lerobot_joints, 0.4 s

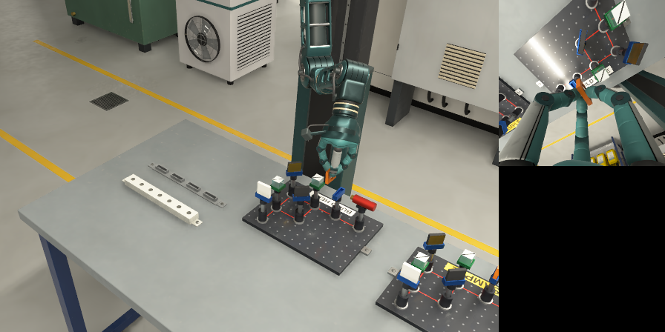R joints -51 15 106 -17 -86 -160, 371 305 1018, 0 -4 -100, -90 -44 2, 6, tips 0 -10 151, 13 8 153, -7 4 152. Torso joints 832. Base. Camera 1305 788 1768, -63 -51 -59, -64 77 2
{"j1.pos": -51.2, "j2.pos": 14.8, "j3.pos": 106.2, "j4.pos": -17.0, "j5.pos": -85.6, "j6.pos": -160.1, "grip.pos": 4, "thumb_x.pos": 0.0, "thumb_y.pos": -10.2, "thumb_z.pos": 151.3, "index_x.pos": 13.5, "index_y.pos": 7.8, "index_z.pos": 152.7, "middle_x.pos": -7.5, "middle_y.pos": 4.3, "middle_z.pos": 151.5, "t1.pos": 832.3, "forward.pos": 0.0, "left.pos": 0.0, "turn_left.pos": 0.0}

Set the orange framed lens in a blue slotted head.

{"j1.pos": -54.4, "j2.pos": 15.2, "j3.pos": 100.3, "j4.pos": -16.5, "j5.pos": -80.3, "j6.pos": -159.6, "grip.pos": 0, "thumb_x.pos": 0.0, "thumb_y.pos": -8.2, "thumb_z.pos": 149.5, "index_x.pos": 5.7, "index_y.pos": 3.5, "index_z.pos": 149.0, "middle_x.pos": -2.9, "middle_y.pos": 1.2, "middle_z.pos": 148.7, "t1.pos": 832.3, "forward.pos": 0.0, "left.pos": 0.0, "turn_left.pos": 0.0}
